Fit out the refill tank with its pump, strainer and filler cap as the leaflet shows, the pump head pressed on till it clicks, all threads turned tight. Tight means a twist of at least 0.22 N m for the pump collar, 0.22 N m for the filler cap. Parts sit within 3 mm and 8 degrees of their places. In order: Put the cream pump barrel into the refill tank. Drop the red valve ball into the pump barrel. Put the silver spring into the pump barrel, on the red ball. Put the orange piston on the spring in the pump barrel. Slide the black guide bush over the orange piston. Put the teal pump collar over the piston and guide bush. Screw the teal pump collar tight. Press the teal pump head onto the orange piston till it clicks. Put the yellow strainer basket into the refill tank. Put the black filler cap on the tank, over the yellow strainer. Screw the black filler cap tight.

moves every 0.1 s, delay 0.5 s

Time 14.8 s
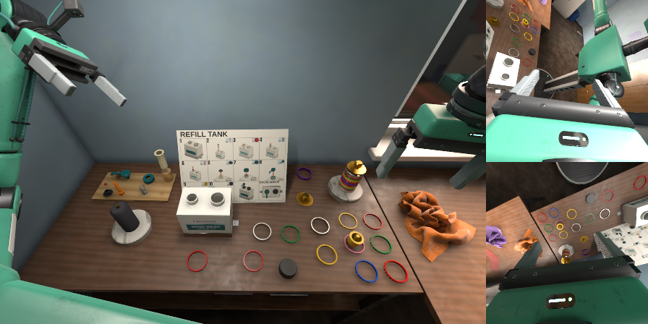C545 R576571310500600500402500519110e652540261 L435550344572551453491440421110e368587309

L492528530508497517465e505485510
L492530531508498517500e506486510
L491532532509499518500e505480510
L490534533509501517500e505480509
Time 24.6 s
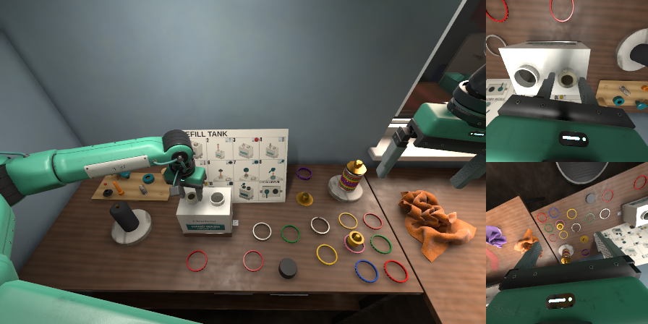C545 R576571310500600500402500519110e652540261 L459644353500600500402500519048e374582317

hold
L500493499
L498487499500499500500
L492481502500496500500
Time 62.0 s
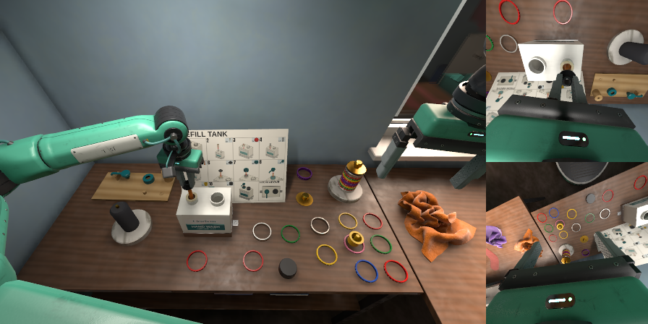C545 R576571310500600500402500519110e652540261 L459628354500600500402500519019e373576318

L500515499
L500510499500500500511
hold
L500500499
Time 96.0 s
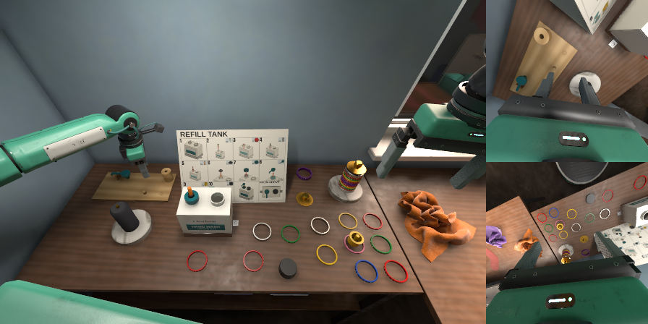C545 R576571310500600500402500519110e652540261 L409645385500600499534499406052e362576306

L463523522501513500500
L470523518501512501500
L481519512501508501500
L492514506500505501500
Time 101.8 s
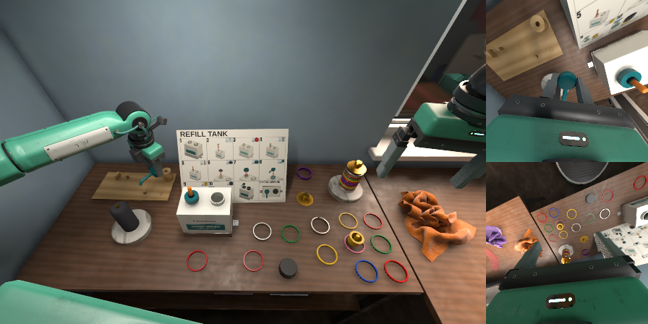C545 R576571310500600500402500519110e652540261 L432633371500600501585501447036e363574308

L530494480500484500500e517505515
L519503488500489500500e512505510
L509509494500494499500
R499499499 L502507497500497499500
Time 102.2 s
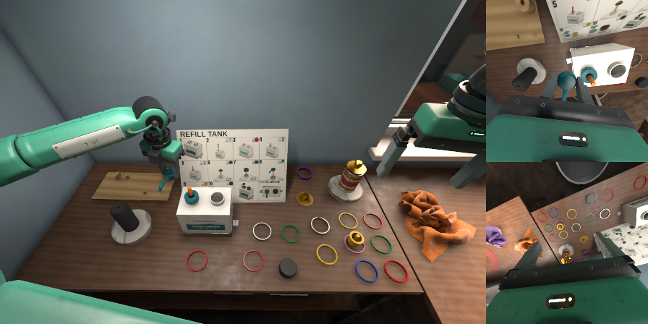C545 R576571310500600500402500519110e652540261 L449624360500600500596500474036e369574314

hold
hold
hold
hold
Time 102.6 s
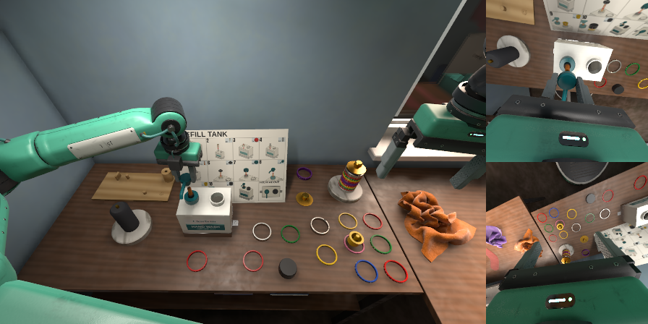C545 R576571310500600500402500519110e652540261 L460623353500600500600500493036e373576318

hold
L499500500
hold
hold
hold
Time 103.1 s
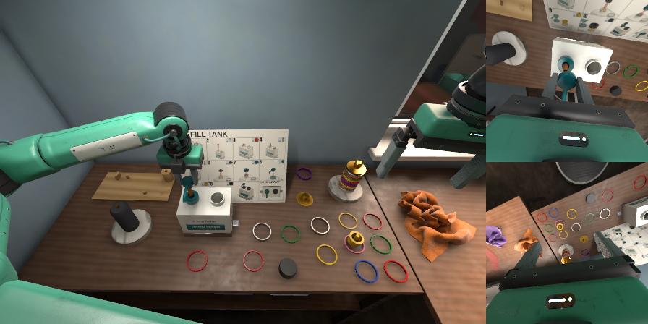C545 R576571310500600500402500519110e652540261 L460624353500600500600500495036e373576318

L498503500
L496507500
L497510500
L499510499
L500510499
L500511499
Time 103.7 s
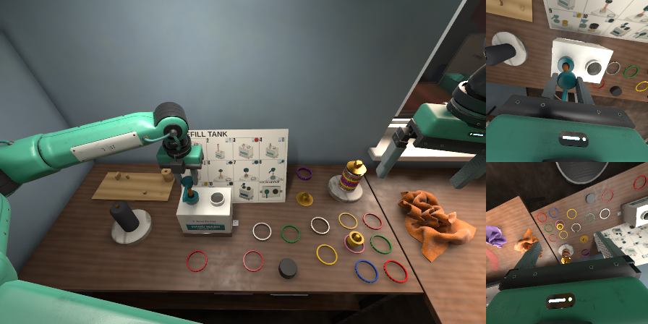C545 R576571310500600500402500519110e652540261 L460624353500600500600500495036e373577318

L499514499
L499515498
L498518498
L498520498
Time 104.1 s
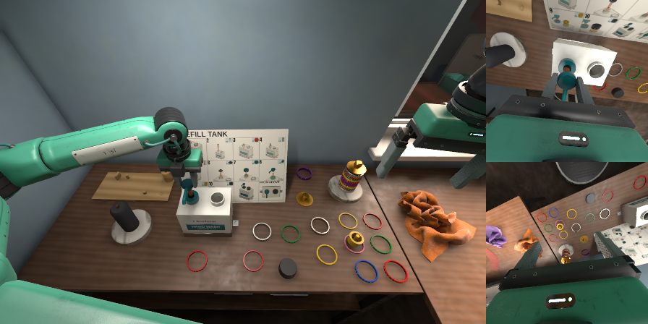C545 R576571310500600500402500519110e652540261 L459628354501600500600499495036e373578317

hold
hold
L498512498
L498508498
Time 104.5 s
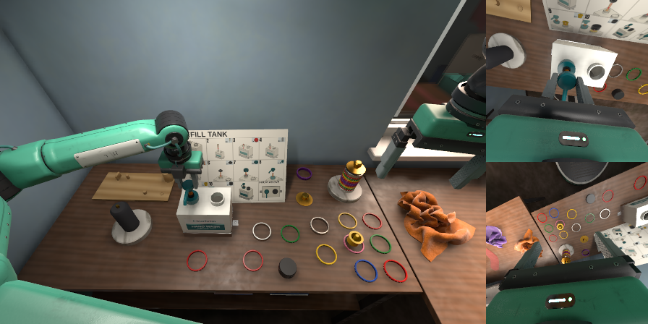C545 R576572310500600500402500519110e652541262 L459630354501600501600499495036e373579318

L498503498
L498498498499500501500
L499494498
L500491498
hold
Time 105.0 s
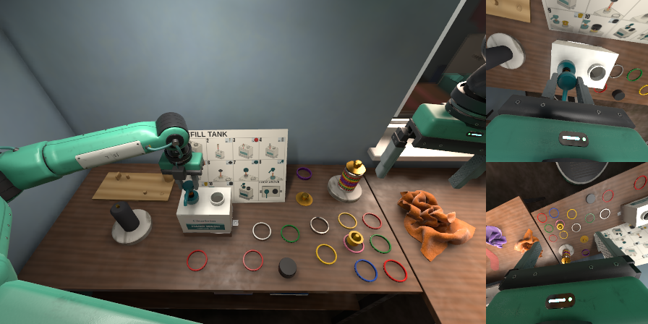C545 R576572310500600500402500519110e652541262 L459631354501600501600499495036e373579318

hold
hold
L500499498
L500501498
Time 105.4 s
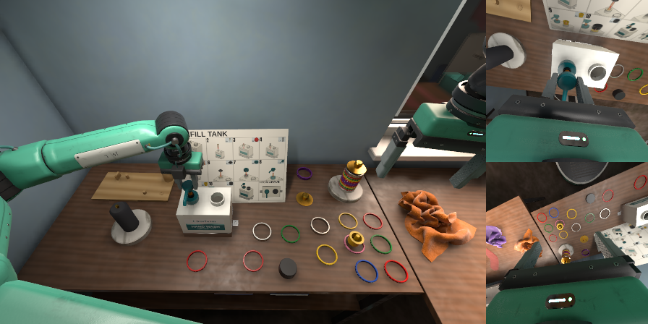C545 R576571310500600500402500519110e652540261 L459630353500600500600500495036e373578317

L500503499
L499504499500500500514
L499503499
hold
hold
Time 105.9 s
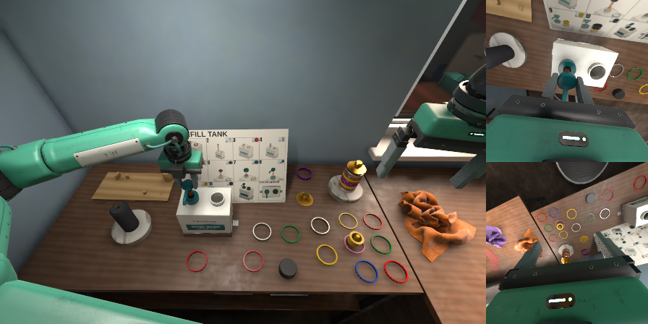C545 R576571310500600500402500519110e652540261 L459630353500600500600500495036e373579317

hold
hold
R501505500500500500460 L500493499
R503512502500500500460 L499486499
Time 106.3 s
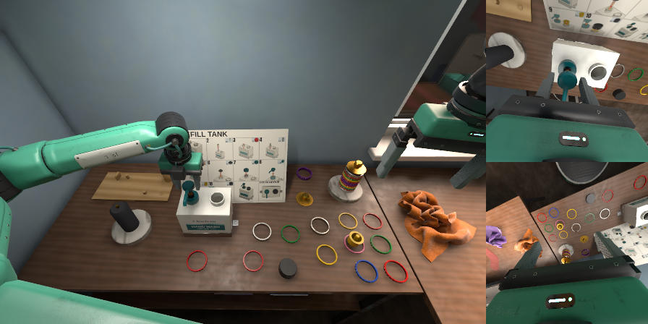C545 R576571310500600500402500519110e652540261 L459631353500600500600500495050e373579317

R506523505500500500460 L495480497
R508533507500500500460 L487478494
R510541510500500500467e505518495 L473483490
R511546511e504518495 L459491486
R511547511e503518496 L451499483
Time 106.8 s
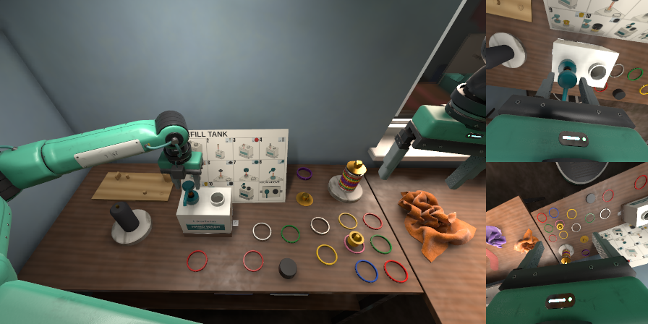C545 R577574310500600500402500519078e653542261 L459628353500600500600500495050e373578317

R511547511 L450504482
R511547512 L451506483
R512548512 L452506484
R513548512 L455505485
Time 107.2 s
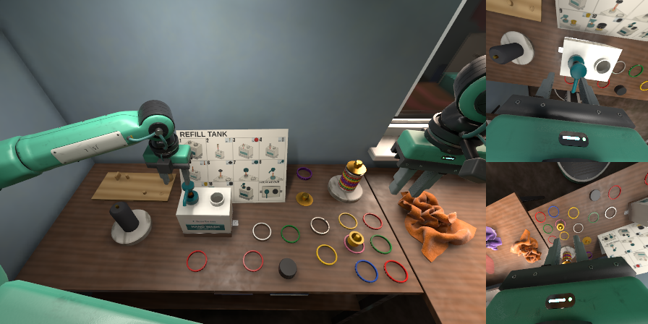C545 R581591315500600499402500519026e654549258 L448621350500600500600500495050e364573309

R513548511 L461504486
R512547511e498514503 L472503489
R512547512 L483502493
R512547513 L492501497
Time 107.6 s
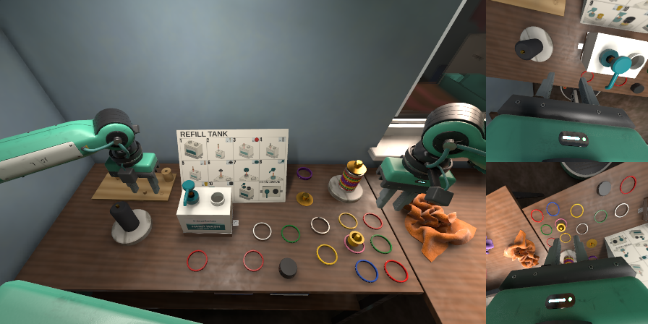C545 R586612321500600499402500519026e655558257 L426624343500600500600500495050e350567289

R512548512
R512547511
R511547510
R509543508
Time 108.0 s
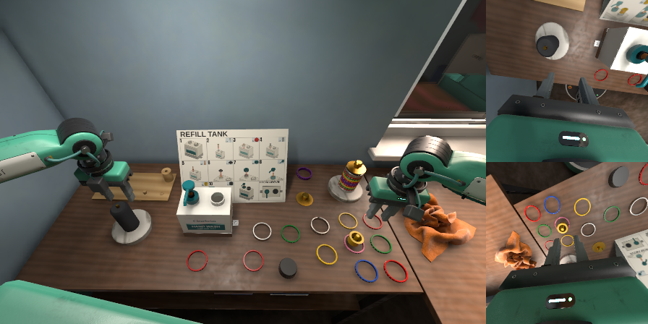C545 R591634326500600499402500519026e655565259 L414626339500600501600500495050e345562277

R507538507
R504527504
R502516501
R501506499
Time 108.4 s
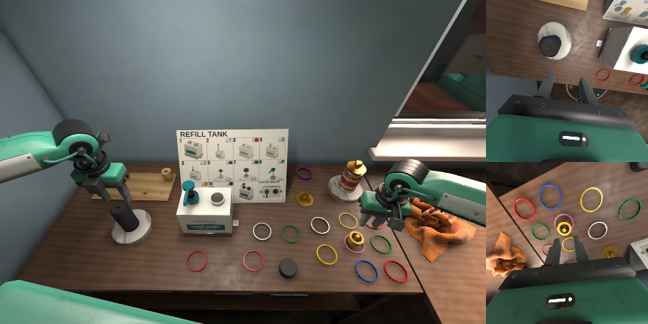C545 R596655331499600499402500519026e652573261 L413626339500600500600500495050e344561276

hold
R500499499
Re499498503
hold
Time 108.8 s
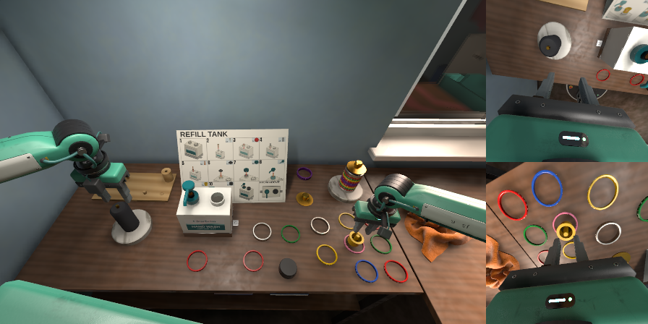C545 R598668334499600500402500519026e650579263 L413626339500600500600500495050e344561276

hold
R500499499
hold
R501499499
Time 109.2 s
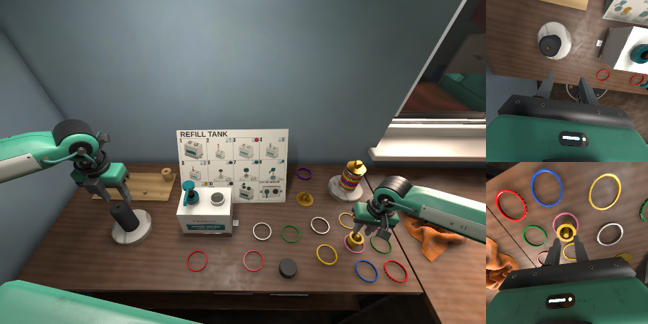C545 R598669334500600500402500519026e650578263 L413626339500600500600500495050e344561276

hold
R501500499
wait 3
R501504499
R501510499
R500515499
R500517499
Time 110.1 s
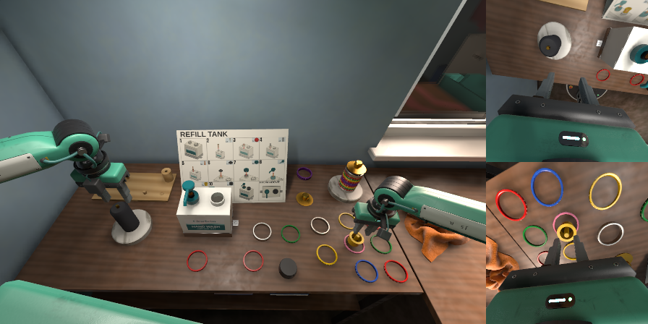C545 R599669334499600500402500519026e650578263 L413626339500600500600500495050e344561276

R500514499
R501510499
R501506498
hold
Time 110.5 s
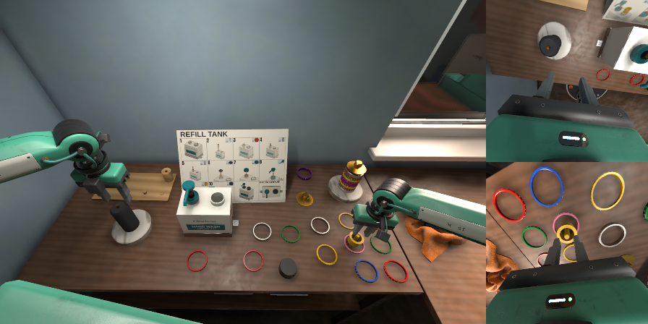C545 R599673334499600500402500519026e650580264 L413626339500600500600500495050e344561276

hold
R500499500501500500483
hold
R500499499
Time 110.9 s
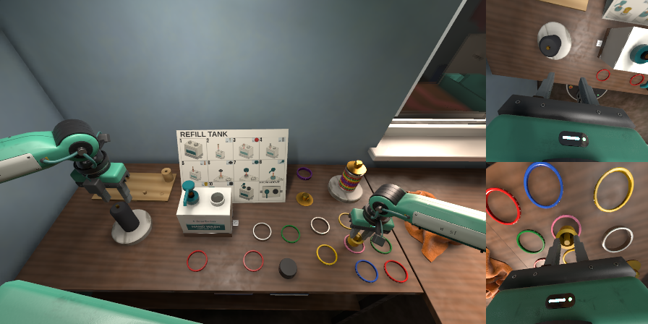C545 R599678333499600500402500519026e649582265 L413626339500600500600500495050e344561276

hold
hold
hold
R500492499
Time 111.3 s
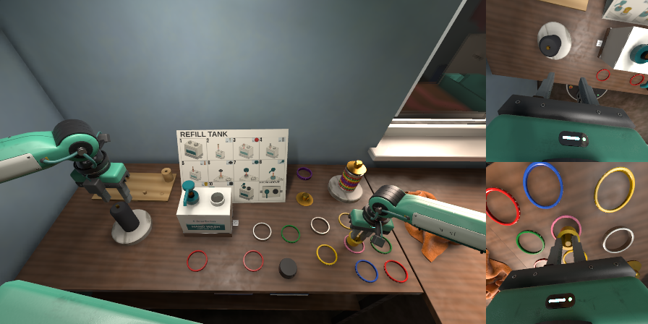C545 R599678334499600500402499519011e649582264 L413626339500600500600500495050e344561276

R498484500
R489475501
R477469502
R463469505
R454473507e484496529
R449477508e480495534
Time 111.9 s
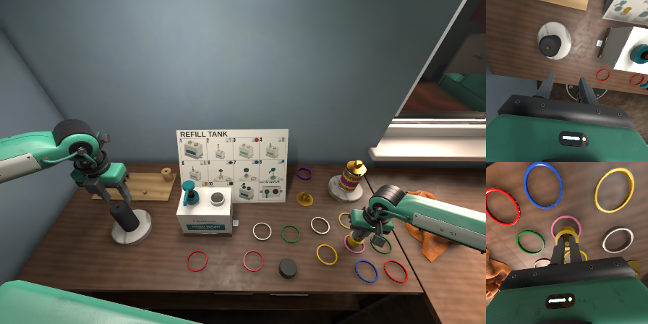C545 R599676333499600501402499519011e649581264 L413626339500600500600500495050e344561276

R448480507e476499535
R448481506
R449480507
R449480507
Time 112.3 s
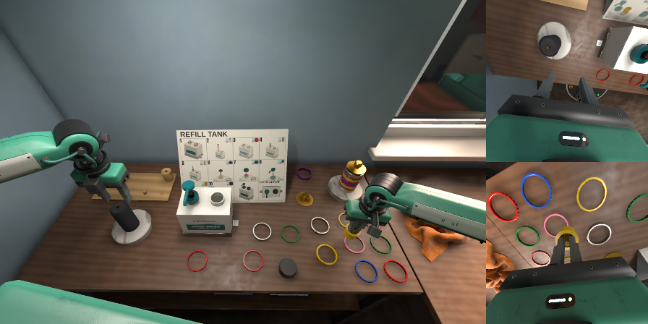C545 R586663335499600501402499519011e646578271 L413626339500600500600500495050e344561276

R449481507
R449481507
R449480507
R448480507
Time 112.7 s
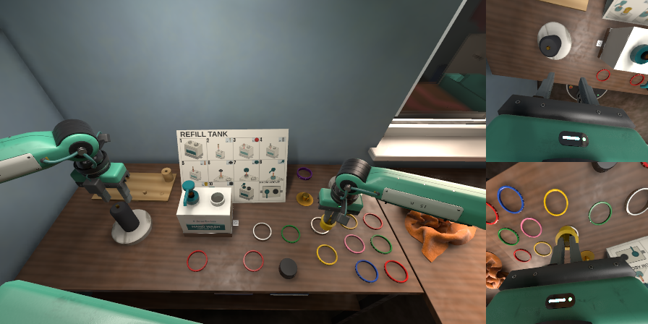C545 R564655339500600500402500519011e636578286 L413626339500600500600500495050e344561276

R449481507
R449481507
R449480507
R449480507
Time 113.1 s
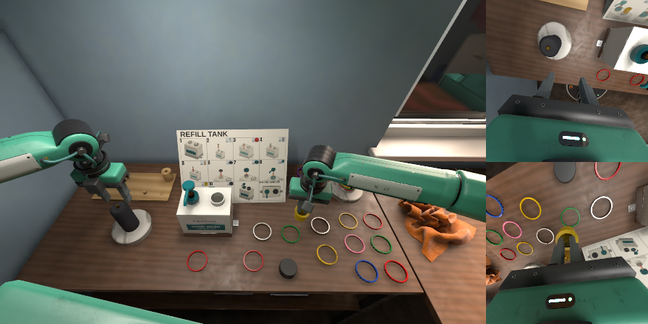C545 R542646343500600500402500519011e621577299 L413626339500600500600500495050e344561276

R449481507
R449481507
R450482507
R453486506
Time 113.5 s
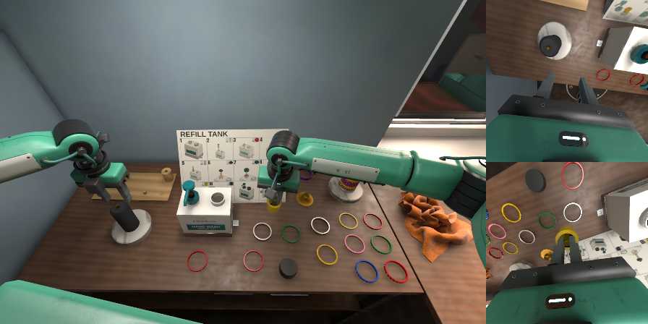C545 R519638346500600500402500519011e603575311 L413626339500600500600500495050e345561276

R458491505
R473499503
R487506501
R497506500
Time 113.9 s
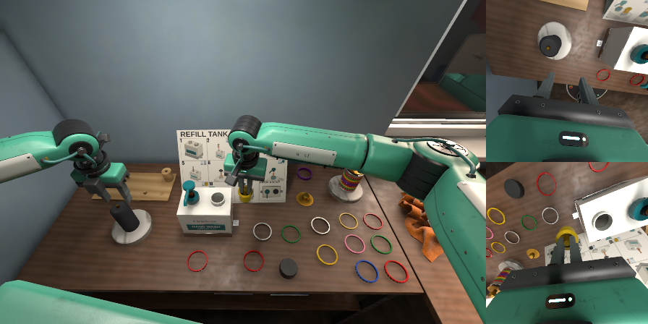C545 R496630350500600500402500519011e582571318 L413626339500600500600500495050e345561276

hold
hold
hold
R499503498
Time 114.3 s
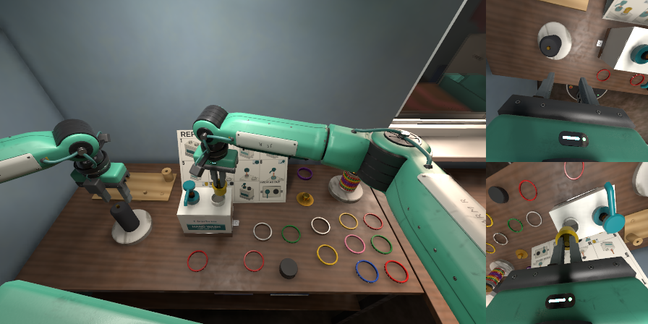C545 R481628352500600500402500519011e569571320 L413626339500600500600500495050e345561276

R497507497
R498511497
R500513498
R501514498
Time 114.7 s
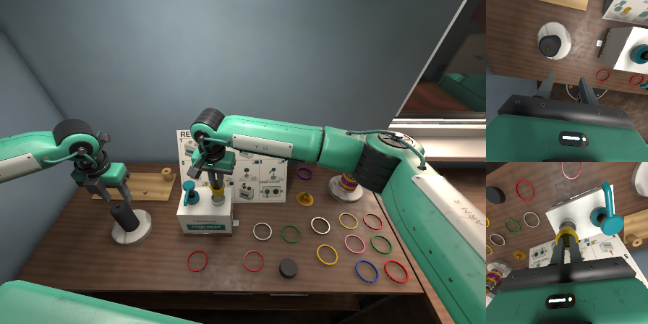C545 R480629352500600500402500519011e569571320 L413626339500600500600500495050e345561276

R501514499
R501515499
R500514499
R500512498
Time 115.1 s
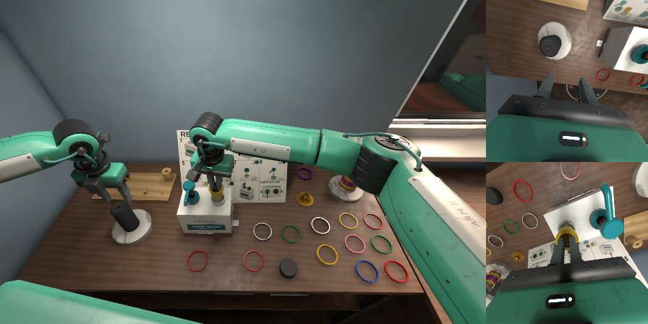C545 R479633352500600500402500519011e568573319 L413626339500600500600500495050e345561276

R501509498500500500511
R501505499
hold
hold
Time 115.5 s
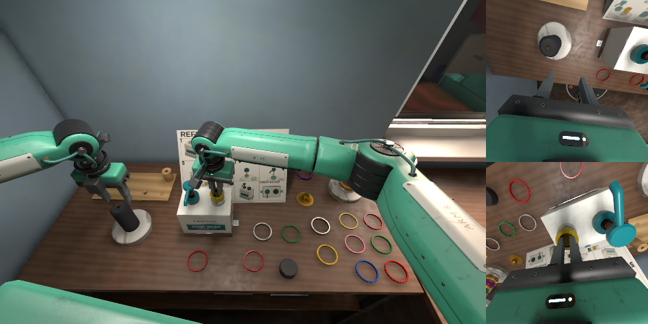C545 R479640352500600500402500519011e567577319 L413626339500600500600500495050e345561276

hold
hold
hold
hold
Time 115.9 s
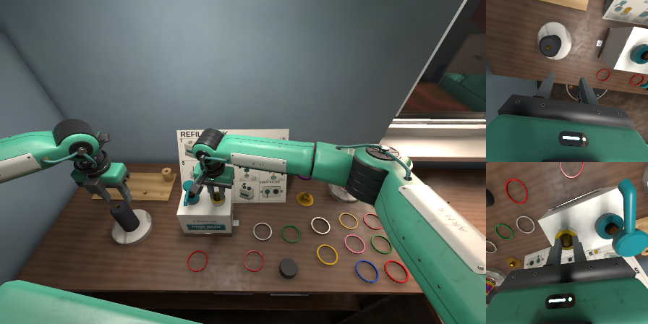C545 R479644352500600500402500519022e567578319 L413626339500600500600500495050e345561276

R502499499
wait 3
R501493498
R501485498
R502473498500499500500
R505465495500499500540
R512468490500498500540
